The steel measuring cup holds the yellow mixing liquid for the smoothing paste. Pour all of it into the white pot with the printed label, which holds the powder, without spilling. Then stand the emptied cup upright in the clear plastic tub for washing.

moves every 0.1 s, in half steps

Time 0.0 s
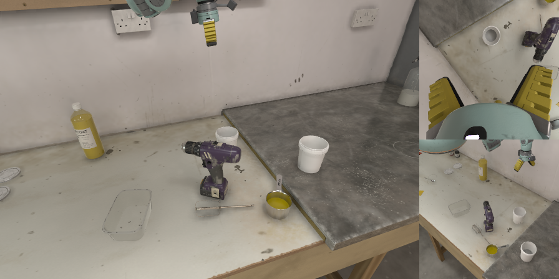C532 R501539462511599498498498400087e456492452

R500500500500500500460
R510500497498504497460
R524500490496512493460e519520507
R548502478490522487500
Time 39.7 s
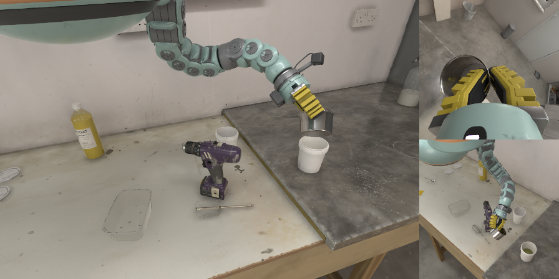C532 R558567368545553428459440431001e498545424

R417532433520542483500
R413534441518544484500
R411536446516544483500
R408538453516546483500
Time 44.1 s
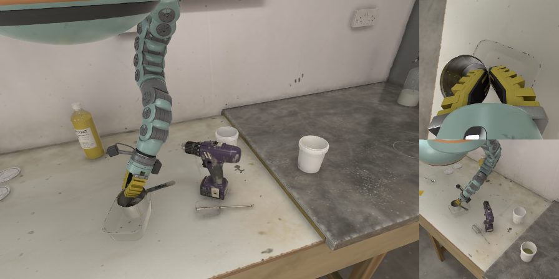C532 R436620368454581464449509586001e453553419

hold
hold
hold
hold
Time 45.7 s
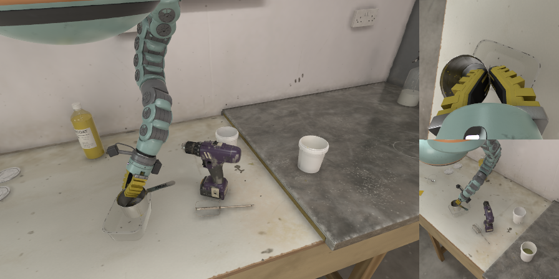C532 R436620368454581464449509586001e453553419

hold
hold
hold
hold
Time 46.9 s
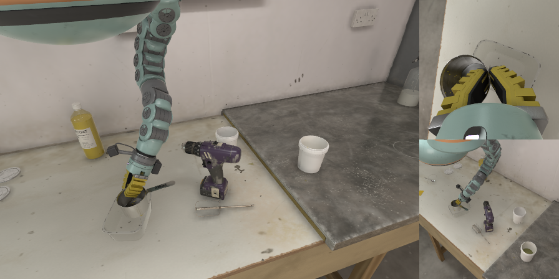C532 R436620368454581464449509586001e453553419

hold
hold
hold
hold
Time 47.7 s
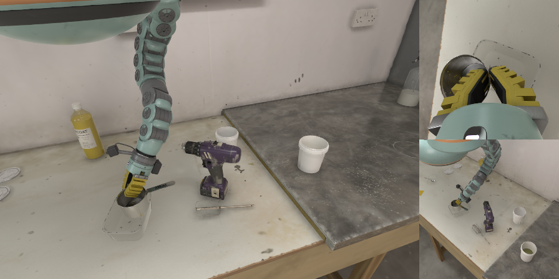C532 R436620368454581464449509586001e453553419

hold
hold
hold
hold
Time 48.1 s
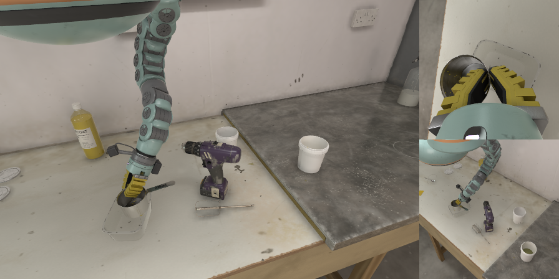C532 R436620368454581464449509586001e453553419

hold
hold
hold
hold
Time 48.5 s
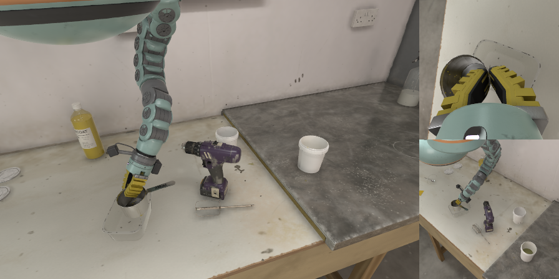C532 R436620368454581464449509586001e453553419

hold
R489506509499504498500e490498499
R477514516499510498500e481498495
R466526525500514500500e477502493
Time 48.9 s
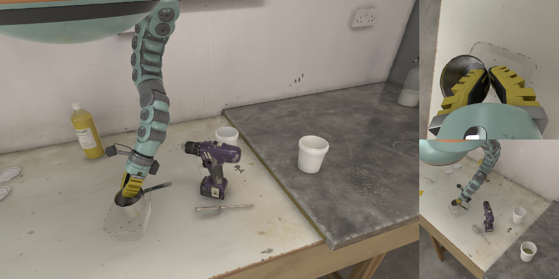C532 R433622370453581466454510588001e451553419

R462536526499516498500e481510488
R470546520501512497500e493516485
R488552507500506500500e513526478
R500554500500502500500
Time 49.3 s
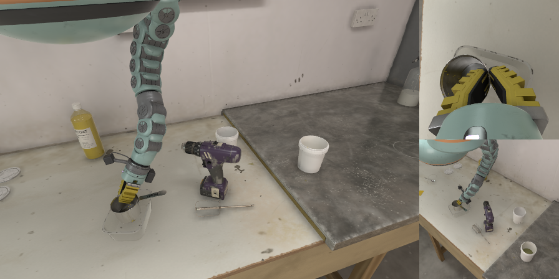C532 R428632373450581469460510591001e450557415

R502552503
R501544502
R501540502
R498532501
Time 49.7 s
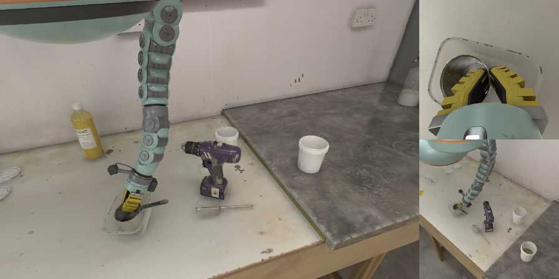C532 R428642373451581469460510591001e456562409

R503524501
R502514503
hold
hold
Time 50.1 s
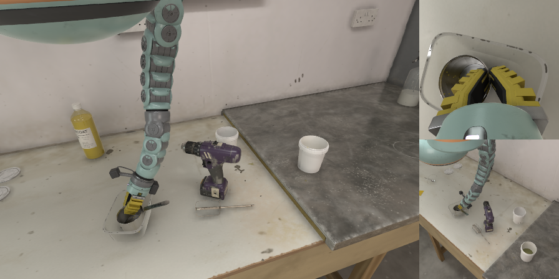C532 R428644373451582469460511591001e458564406

hold
hold
hold
hold
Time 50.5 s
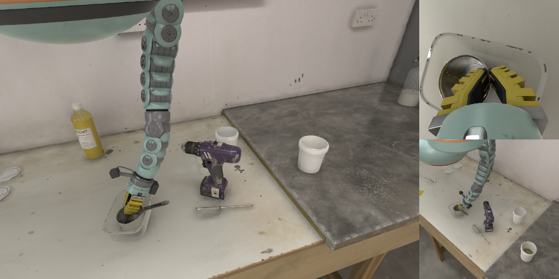C532 R428644373451582469460510591001e458564406

hold
hold
hold
R500500500500500500510
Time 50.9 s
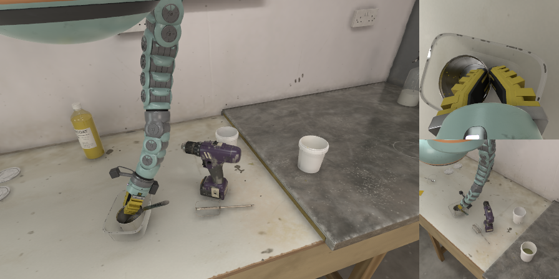C532 R428644373451582469460510591001e458564406

R500500500500500500507
hold
hold
R501498497
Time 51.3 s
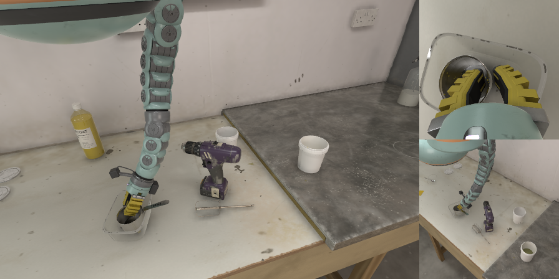C532 R428644373451582469460510591015e458564406

R499488498
R500476500
R505462501
R509452504501500502500
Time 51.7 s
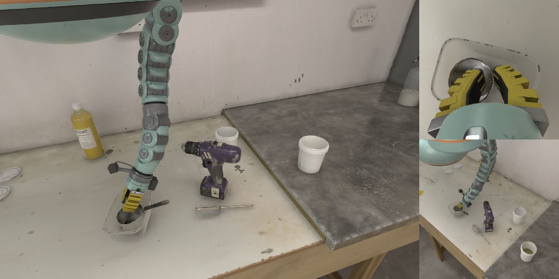C532 R429638373451582470460510591015e455562411

R516446507501500502540
R522440510500500500540
R528438511500500500540
R533442513500500500540
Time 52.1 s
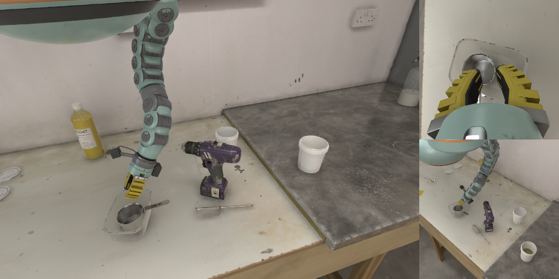C532 R434625376451582470460509591029e451555419

R535450512499500503540
R528462511499500503540
R520476506500500500540
R510488501500500500537
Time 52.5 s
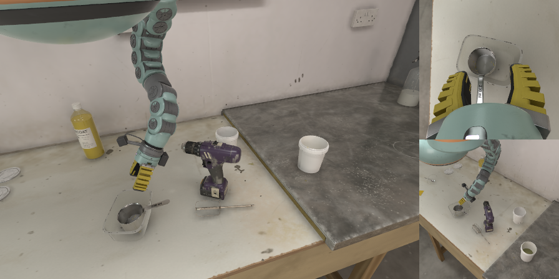C532 R440618377451582470460509591063e452552423

R503496501
hold
hold
hold
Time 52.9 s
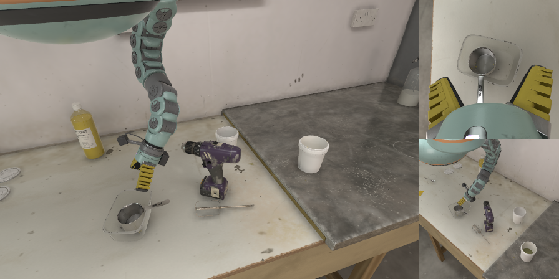C532 R440618377451582470460509591087e452551424

hold
hold
hold
hold
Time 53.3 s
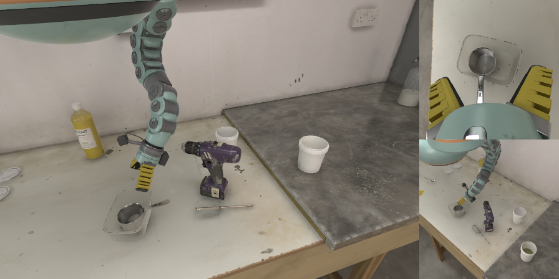C532 R440618377451582470460509591087e452551424

hold
hold
hold
hold
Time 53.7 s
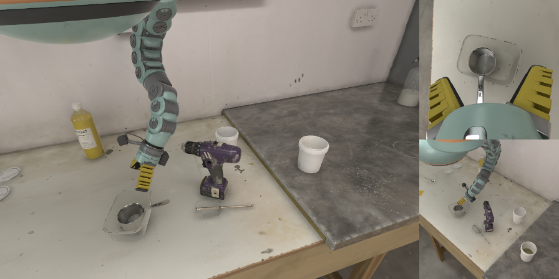C532 R440618377451582470460509591087e452551424

hold
hold
hold
hold
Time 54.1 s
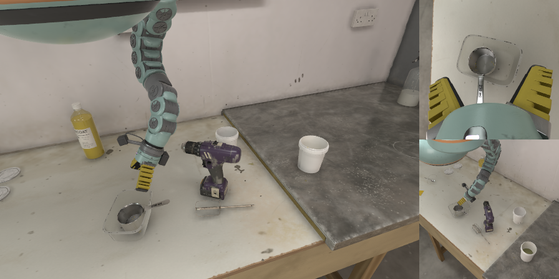C532 R440618377451582470460509591087e452551424

hold
hold
hold
hold
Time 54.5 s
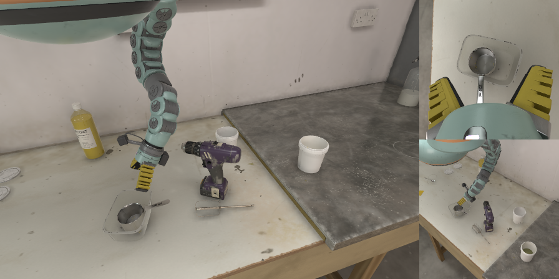C532 R440618377451582470460509591087e452551424

hold
hold
hold
hold
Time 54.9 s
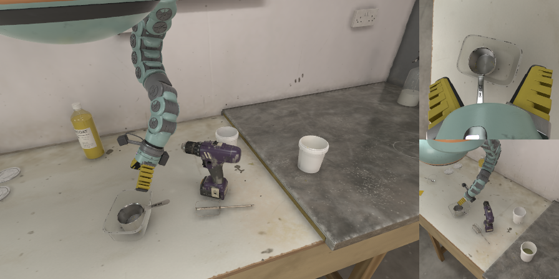C532 R440618377451582470460509591087e452551424

hold
hold
hold
hold
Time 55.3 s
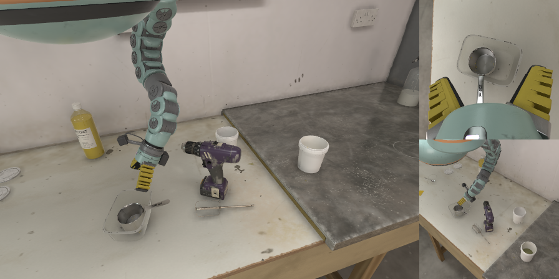C532 R440618377451582470460509591087e452551424

hold
hold
hold
hold
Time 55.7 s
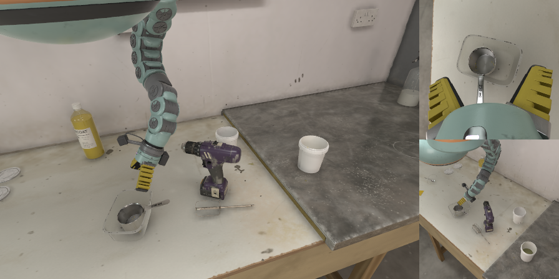C532 R440618377451582470460509591087e452551424

hold
hold
hold
hold
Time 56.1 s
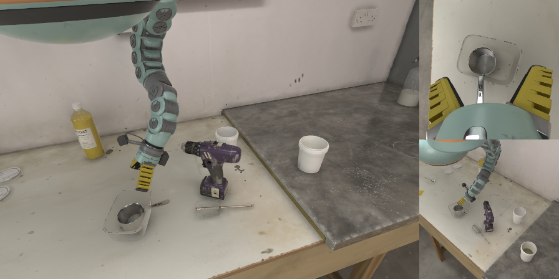C532 R440618377451582470460509591087e452551424

done
